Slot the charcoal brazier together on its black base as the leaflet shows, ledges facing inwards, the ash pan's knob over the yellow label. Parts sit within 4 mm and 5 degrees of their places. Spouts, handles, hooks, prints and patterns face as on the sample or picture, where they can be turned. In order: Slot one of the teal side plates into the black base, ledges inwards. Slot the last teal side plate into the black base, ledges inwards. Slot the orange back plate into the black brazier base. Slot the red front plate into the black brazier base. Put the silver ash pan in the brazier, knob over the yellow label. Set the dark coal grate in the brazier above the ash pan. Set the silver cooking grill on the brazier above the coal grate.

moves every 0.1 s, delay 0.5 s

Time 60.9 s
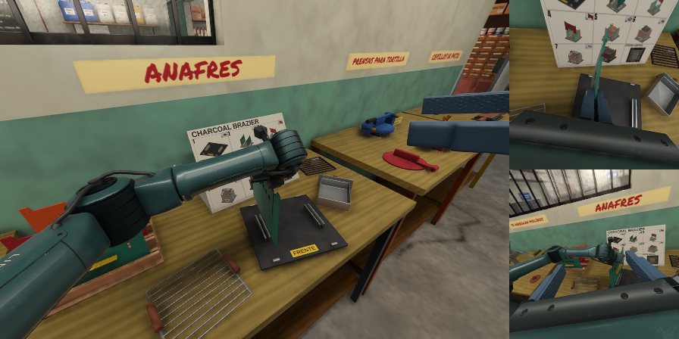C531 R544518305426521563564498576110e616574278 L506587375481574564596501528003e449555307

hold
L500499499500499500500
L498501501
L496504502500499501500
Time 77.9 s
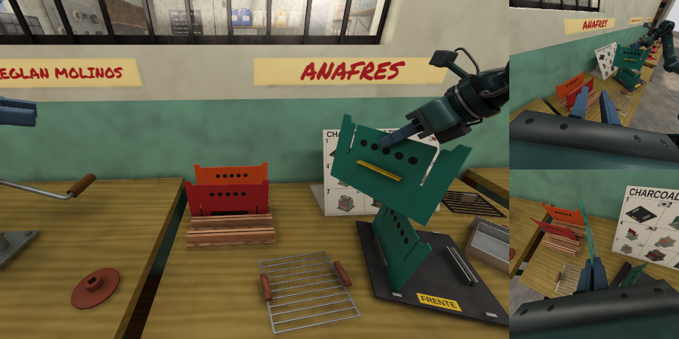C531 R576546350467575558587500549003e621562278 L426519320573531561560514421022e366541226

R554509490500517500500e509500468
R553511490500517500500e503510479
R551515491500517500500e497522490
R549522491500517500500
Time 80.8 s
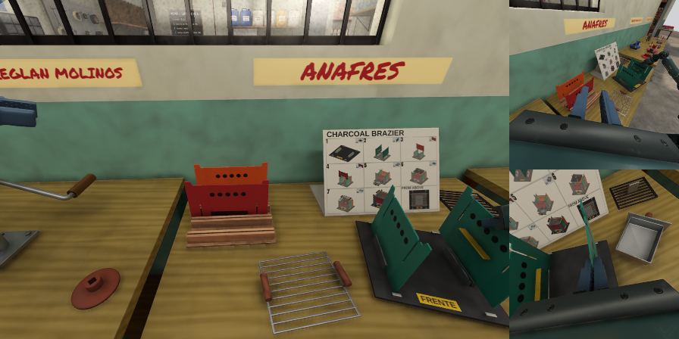C531 R642595339515574565597500477003e620592240 L426519320573531561560514421022e366541225

R501505499
R501503499500500501500
hold
hold
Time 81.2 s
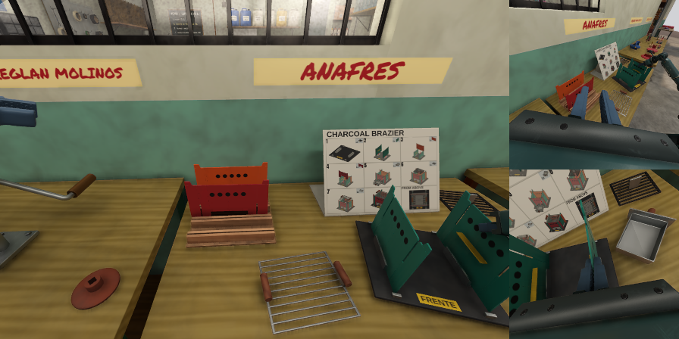C531 R642598339514574566597502477003e619593239 L426519320573531561560514421022e366541225

hold
R500499500500500500500
hold
hold
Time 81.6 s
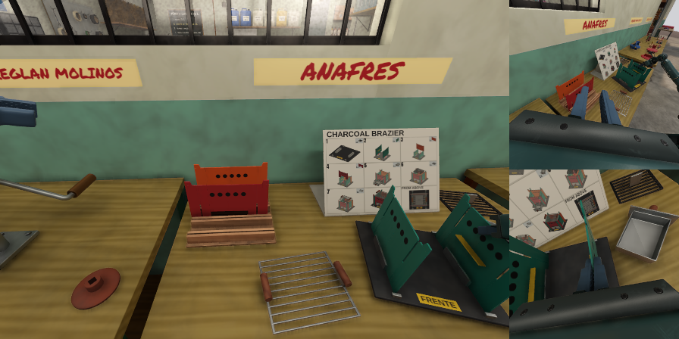C531 R643600339512574566597504478003e618594239 L426519320573531561560514421022e366541226

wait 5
R500500500500500500519
hold
hold
hold
R500499500
R500493500
R500485500
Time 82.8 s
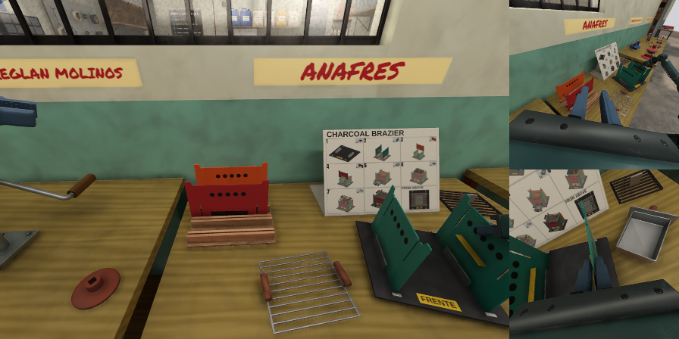C531 R643600339513574566597504478018e618594239 L426519320573531561560514421022e366541226

R500478500
R500476500
R500478500
R500484500
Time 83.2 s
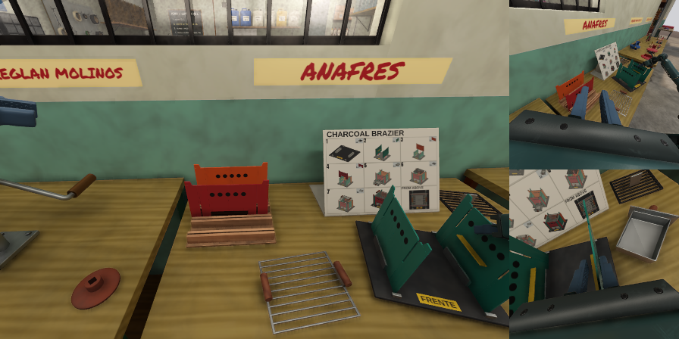C531 R643598339512574566597504477022e619593239 L426519320573531561560514421022e366541226

R500491500
hold
hold
R500500500
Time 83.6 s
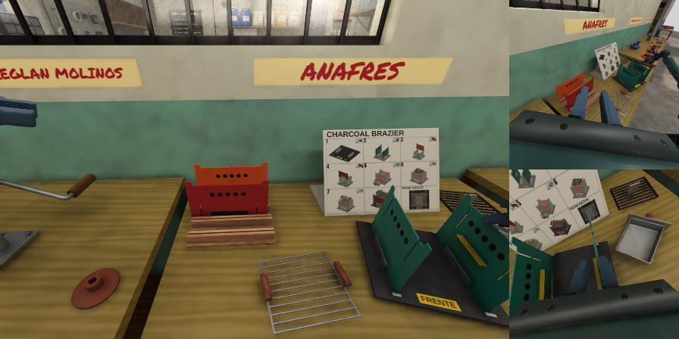C531 R643589339513574566597504477022e622589241 L426519320573531561560514421022e366541226

hold
hold
R500501500
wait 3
R500498500 L500498500
R500491500e499492501 L500491500e500491500
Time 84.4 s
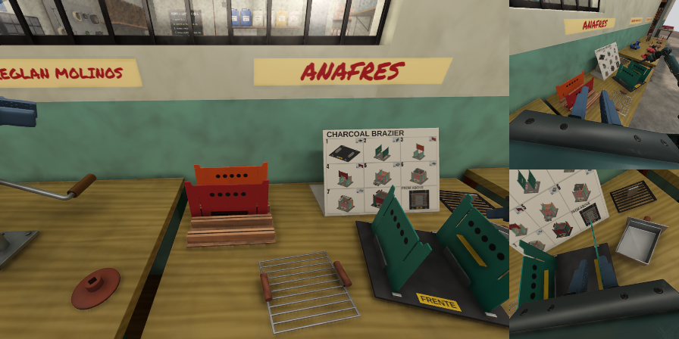C531 R643587339513574566597504477022e623587242 L426519320573531561560514421022e366541226

R500483500e499483501 L500483500e500482499
R500477500e500478501 L500477500e500478500
R500474500e502477502 L500474500e500480504
R500476500e502478501 L500477500e500481503
R500481500e500481500 L500481500e500481500
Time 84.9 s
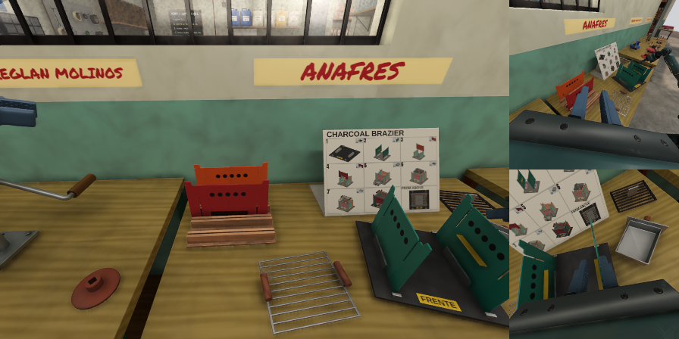C531 R643587339513574566597504477022e622586242 L426519320573531561560514421022e366540226

R500482500e499482500 L500482500e500481499
R500482500e499481500 L500481500e500480499
R500482500e499481499 L500482500e500480498
R500486500e498482498 L500486500e500479495
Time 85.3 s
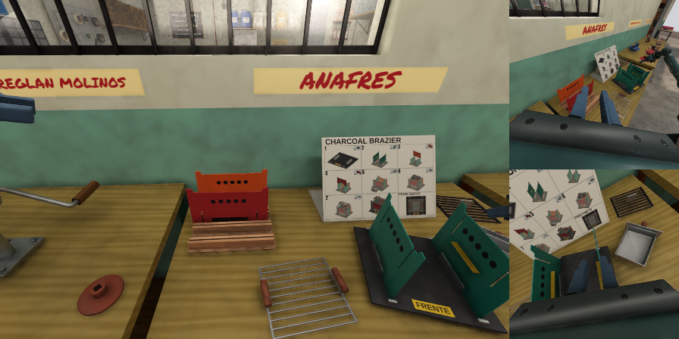C531 R643585339513574566597503477022e623586243 L426517320573531561560514421022e366540227

R500494500 L500493500e500488497
R500499500 L500499500e500497499
hold
hold
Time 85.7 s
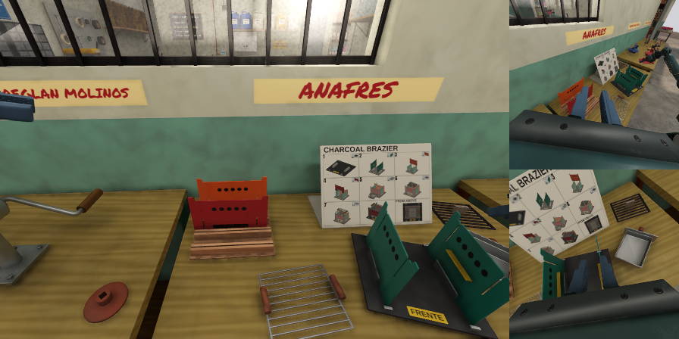C531 R643585339513574566597504477022e623586243 L426517320573531561560514421022e366540227

hold
hold
B499499504
B498497512
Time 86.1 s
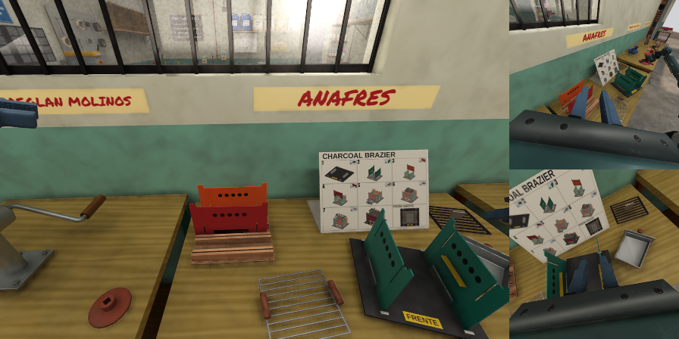C531 R643587339513574566597504477022e622588242 L426520320573531561560514421022e366541225

B497495522
B497493531
B496491539
B494489547
B493487555
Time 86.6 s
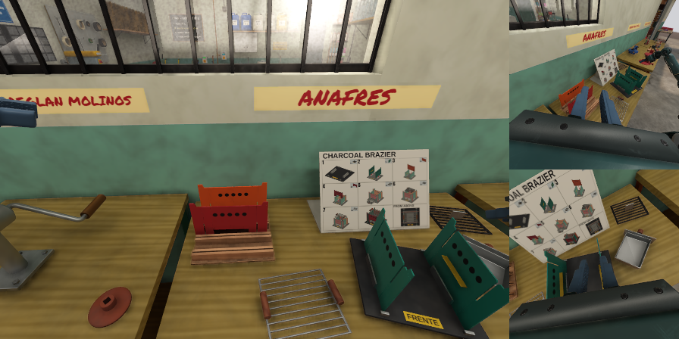C531 R643587339513574566597504477022e622588243 L426519320573531561560514421022e366541224

B492486561
B492484567
B492483572
B492482575
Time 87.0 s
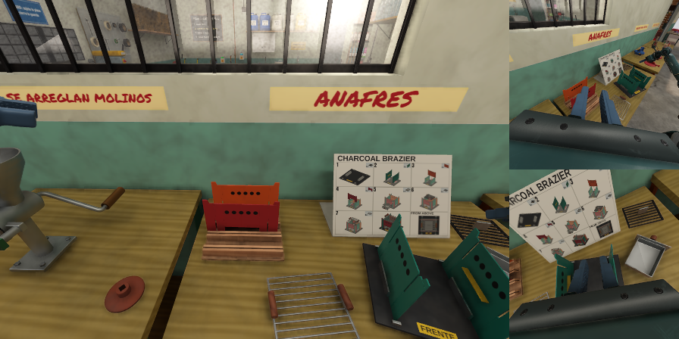C531 R643587339513574566597503477022e623588244 L426519320573531561560514421022e367541222

B491482578
B491481581
B491481581
B491481580
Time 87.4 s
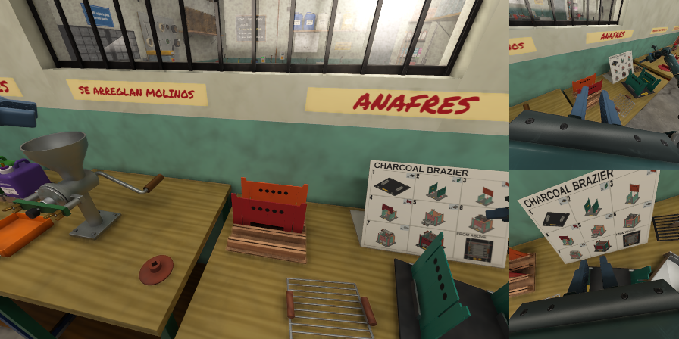C531 R643587339513574566597503477022e623588245 L426519320573531561560514421022e367541221

B491482579
B491482576
B491483572
B492485566
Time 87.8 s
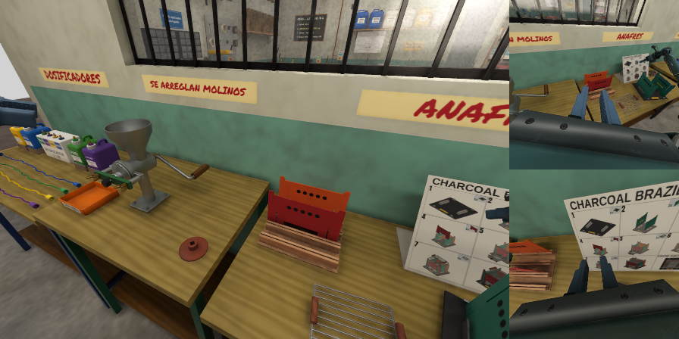C531 R643587339513574566597503477022e623588246 L426519320573531561560514421022e367541221

B493486561
B494487555
B494489547
B495491539
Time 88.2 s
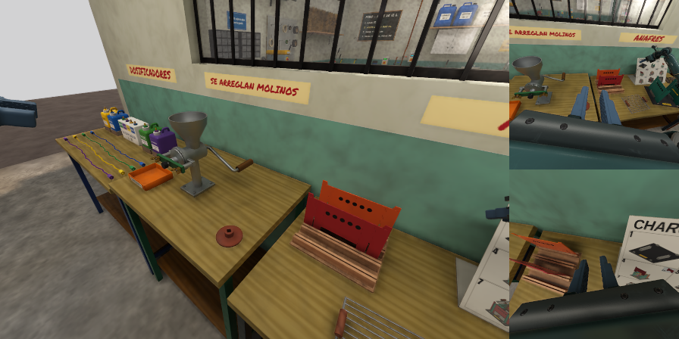C531 R643587339513574566597503477022e623588245 L426519320573531561560514421022e367541222

B496493531
B497495521
B499497512
hold
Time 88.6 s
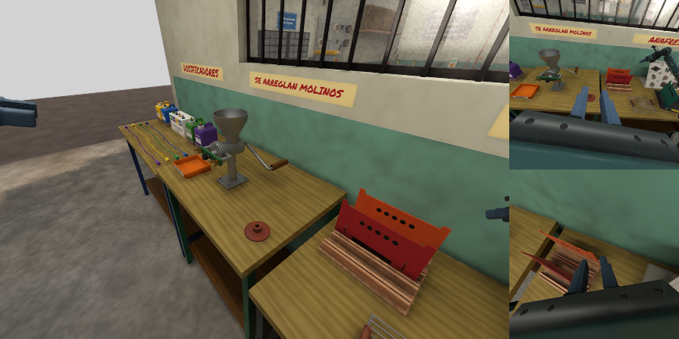C531 R643587339513574566597503477022e623588244 L426519320573531561560514421022e367541223

hold
hold
hold
hold
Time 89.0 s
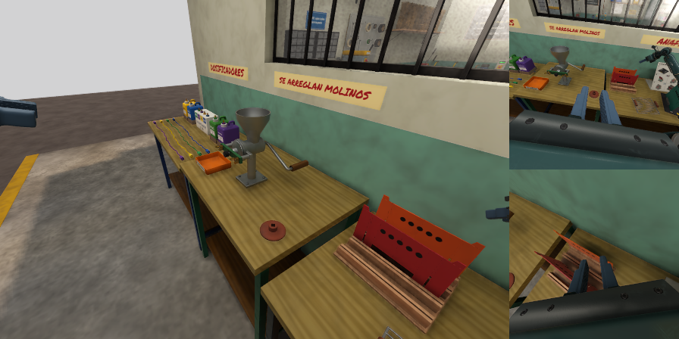C531 R643587339513574566597503477022e622588243 L426519320573531561560514421022e366541225

hold
R498504506500495500508
R496507512500490500500
R495510518500487499500
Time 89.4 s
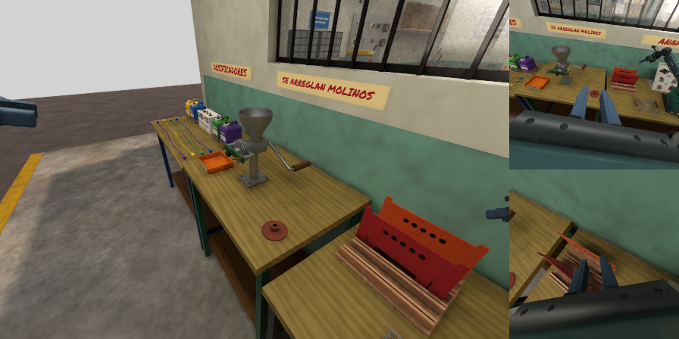C531 R643587339513574566597504477022e622588242 L426519320573531561560514421022e366541226

R494512521500484499500
R493514521500483499500
R493514521500483499500
R493515521500483499500
R494516522500483499500
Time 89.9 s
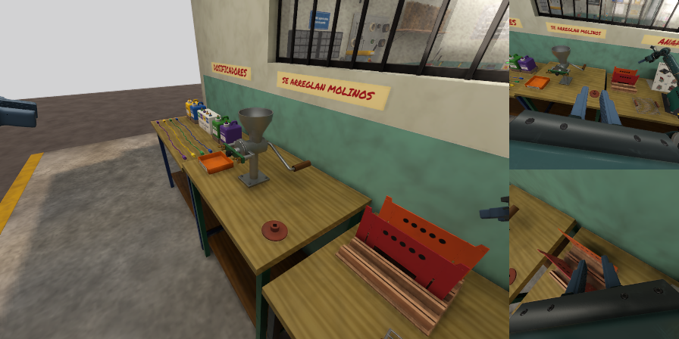C531 R642589343506574567599503487030e623586244 L426519320573531561560514421022e366541226

R494516521501483499500
R493517521501483499500
R493519520500483499500
R494519519500484499500
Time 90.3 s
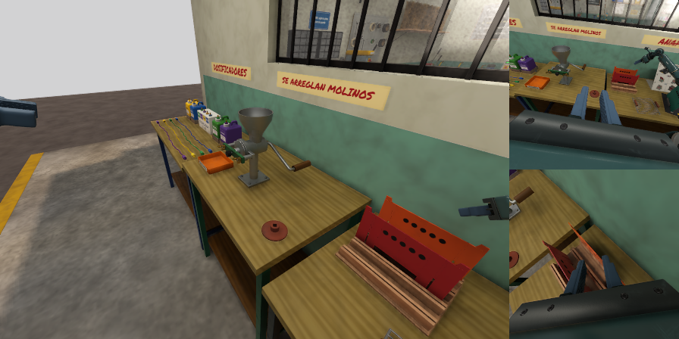C531 R639595352490575566599502513030e624583251 L426519320573531561560514421022e366541226

R495518515501487499500
R496516510501491500500
R498511506500495500500
R500507503
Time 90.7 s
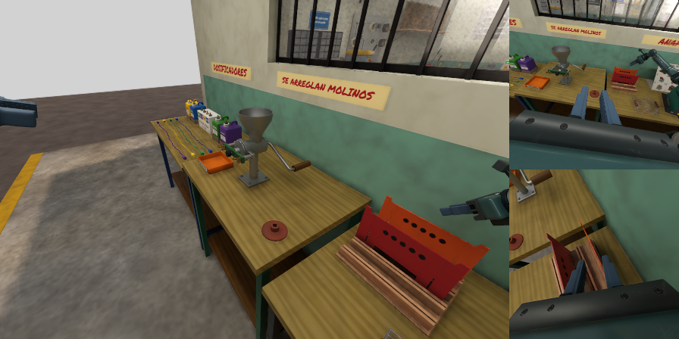C531 R636603362474575561592501538030e621581263 L426519320573531561560514421022e366541226

hold
hold
hold
R500510499
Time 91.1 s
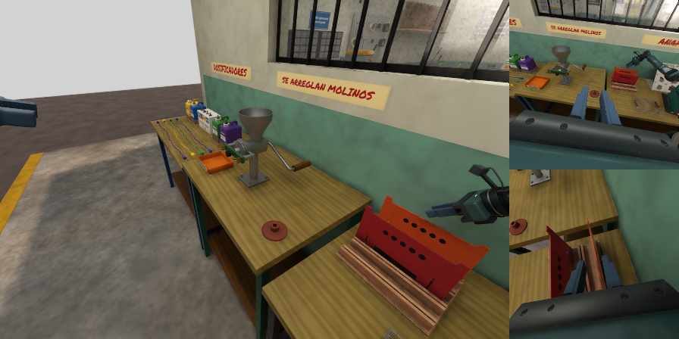C531 R634610368464574556584500554030e618579272 L426519320573531561560514421022e366541226

R500520499
R500525500
R500523500
R500519500
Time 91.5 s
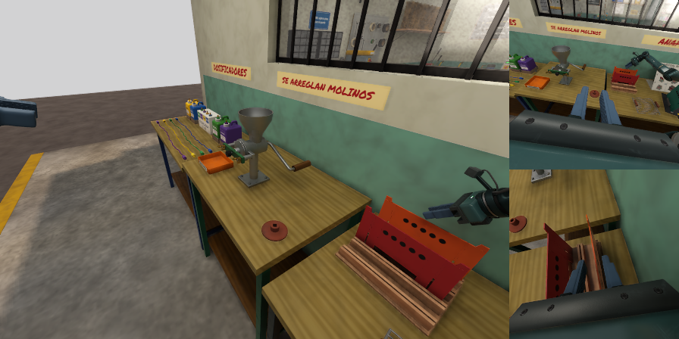C531 R634611368464575556584500555030e617579272 L426519320573531561560514421022e366541226

R500513500
R500507500
hold
hold
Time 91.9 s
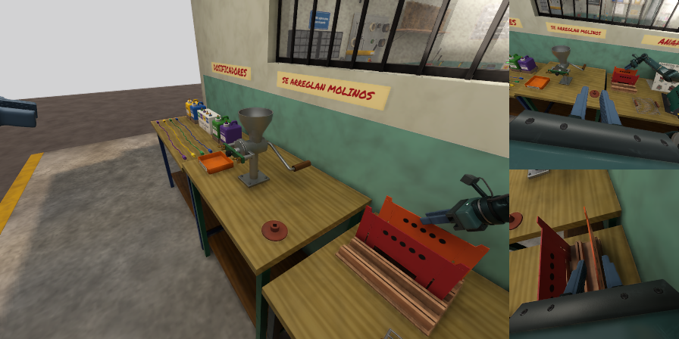C531 R634620368464575556584500555030e616581273 L426519320573531561560514421022e366541226

R501500500500500500470
hold
R500500500
hold
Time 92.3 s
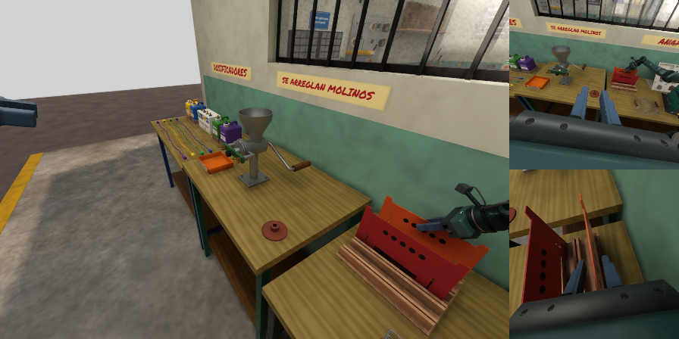C531 R634625368464575556584500555030e615582273 L426519320573531561560514421022e366541226

hold
hold
R500498500
R500487500e500499501
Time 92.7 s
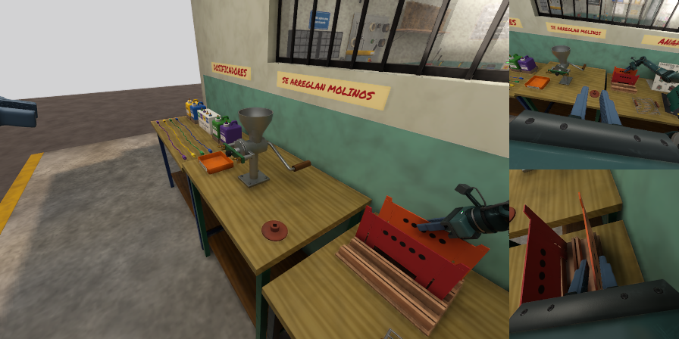C531 R634625368464575556584500555011e615582273 L426519320573531561560514421022e366541226

R500473500
R499456501
R500446500
R500440499
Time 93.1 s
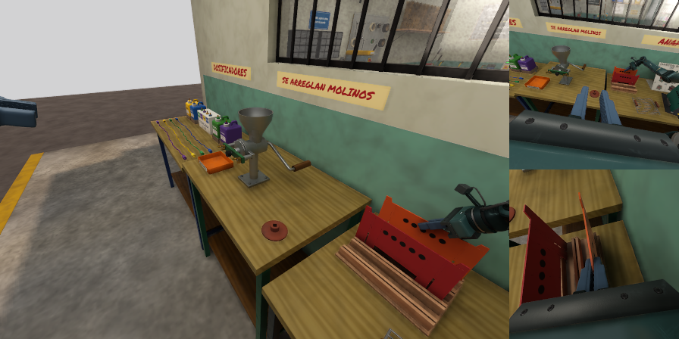C531 R634625368464575556584500555003e615582273 L426519320573531561560514421022e366541226

R501441499
R500444500
R500447500e502482510
R500455500
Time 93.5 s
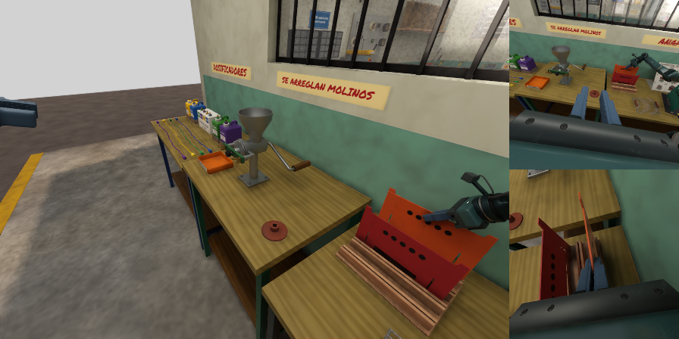C531 R634610368464575555584500555003e617579273 L426519320573531561560514421022e366541225

R499466500
R499478500
R500487499
R500494499
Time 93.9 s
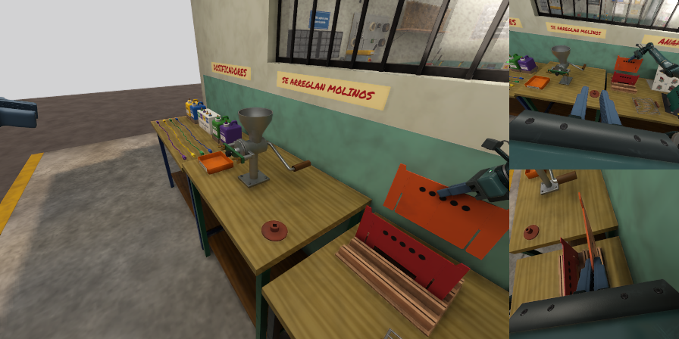C531 R634586368464575555584500554003e620570275 L426519320573531561560514421022e366541225

hold
hold
hold
hold
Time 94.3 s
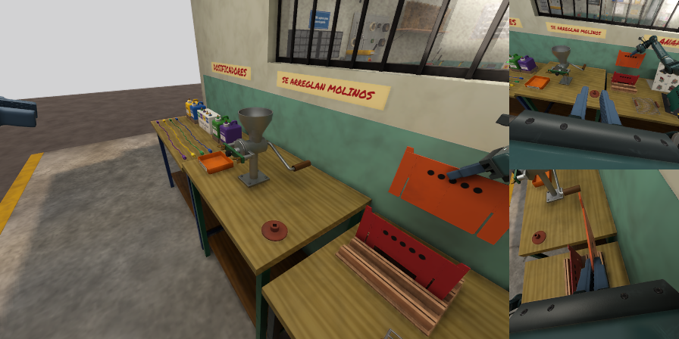C531 R634577368464575555584500554003e620565277 L426519320573531561560514421022e366541225

R499496499
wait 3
B497500497
B490498490
R500496497 B478497479
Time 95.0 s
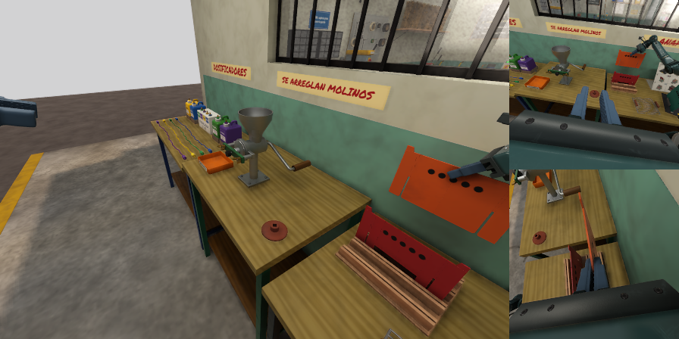C531 R634576368464575556584500554003e620565277 L426519320573531561560514421022e366541225

B466495467
B456494457
B448493450
B443493445
B438493440
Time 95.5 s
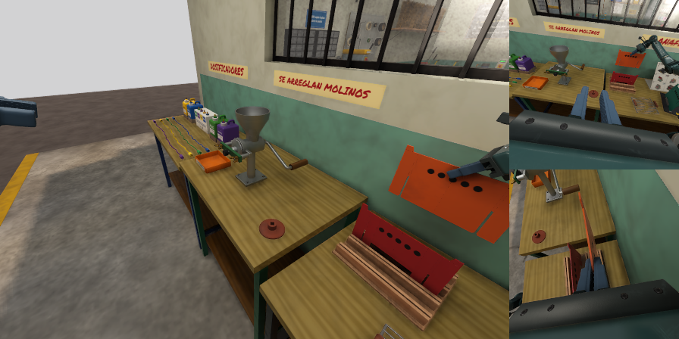C531 R634576368464575555584500554003e620565276 L426519320573531561560514421022e366541224

B436494437
B436494438
B438493440
B443493444
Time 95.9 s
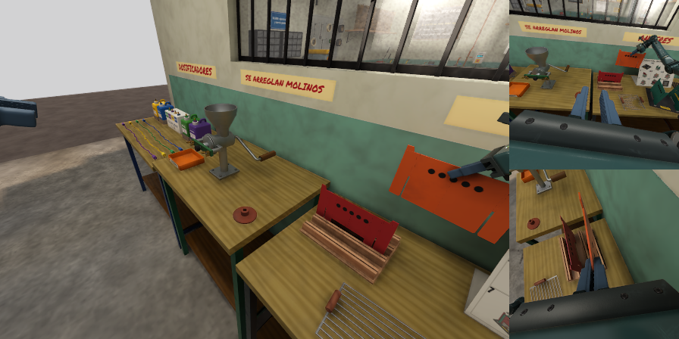C531 R634576368464575556584500554003e620565277 L426519320573531561560514421022e366541225

B449494450
B458495459
B467496468
B479497479
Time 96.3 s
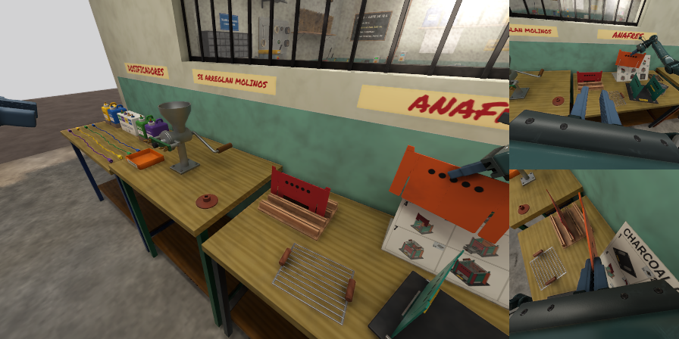C531 R634576368464575556584500554003e620565277 L426519320573531561560514421022e366541226

B490498490
hold
hold
hold
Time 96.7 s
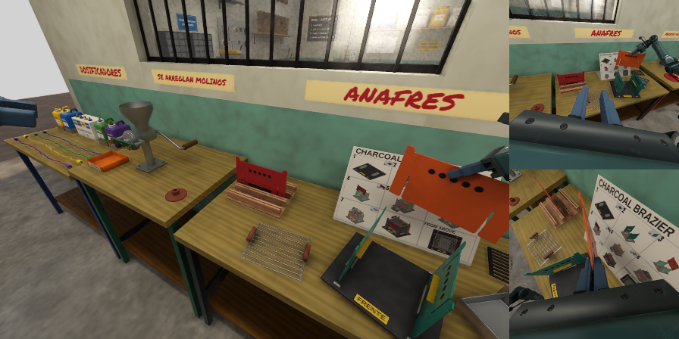C531 R634576368464575556584500554003e620565278 L426519320573531561560515421022e366541226

hold
hold
hold
hold
